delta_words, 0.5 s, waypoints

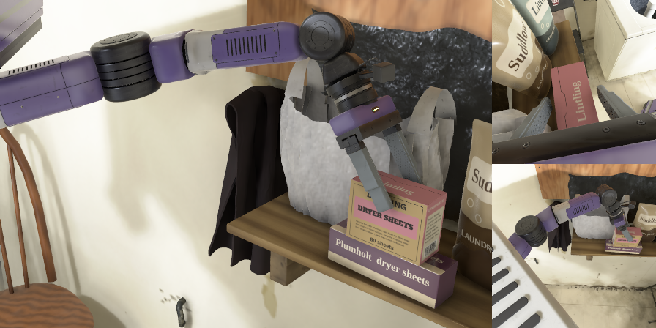R 238 422 888, 43 82 -39, -68 0 -74, 82. Camera 570, 1 39 92, 100 -2 0

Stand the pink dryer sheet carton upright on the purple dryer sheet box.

R left 51 up 76 near 10
